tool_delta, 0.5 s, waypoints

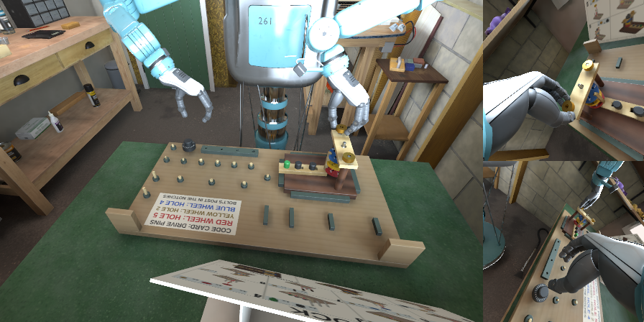R -146 366 619, 0 100 0, 95 0 -31, 52, tips 15 13 124, 24 80 125, 7 80 125. L 249 354 524, 0 100 0, -76 0 65, 22, tips 15 -27 124, 24 -66 125, 7 -63 125. Base. Camera 1306, -2 66 75, 100 3 0

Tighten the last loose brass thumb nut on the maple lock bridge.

R500500500500500500501t500499500i500500500m500500500 L500500500500500623480t503469488i497518494m499514493 B500500500
